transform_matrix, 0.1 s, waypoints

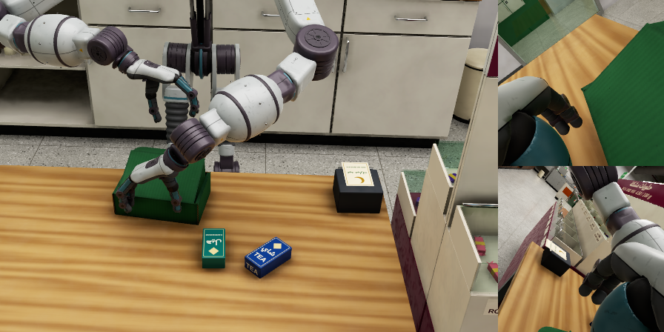R 516 -25 225, 23 30 -92, 16 92 34, 92, tips 21 2 153, 30 114 154, 6 114 155. L 740 -63 77, -1 1 -100, 8 100 1, 104, tips 22 4 153, 30 -120 155, 6 -121 154. Base. Camera 2080 186 1152, -82 0 -58, -2 100 2
right matrix: -0.959 0.164 0.232 0.516 0.232 0.925 0.302 -0.025 -0.165 0.343 -0.925 0.225; gripper: 0.092; thumb: 0.021 0.002 0.153; index: 0.030 0.114 0.154; middle: 0.006 0.114 0.155
left matrix: -0.997 0.081 -0.005 0.740 0.081 0.997 0.008 -0.063 0.006 0.008 -1.000 0.077; gripper: 0.104; thumb: 0.022 0.004 0.153; index: 0.030 -0.120 0.155; middle: 0.006 -0.121 0.154
base: 0.000 0.000 0.000

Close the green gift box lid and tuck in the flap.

right matrix: -0.959 0.165 0.230 0.516 0.232 0.925 0.302 -0.024 -0.163 0.343 -0.925 0.223; thumb: 0.022 0.002 0.153
left matrix: -0.995 0.094 0.011 0.738 0.095 0.993 0.068 -0.064 -0.004 0.069 -0.998 0.071
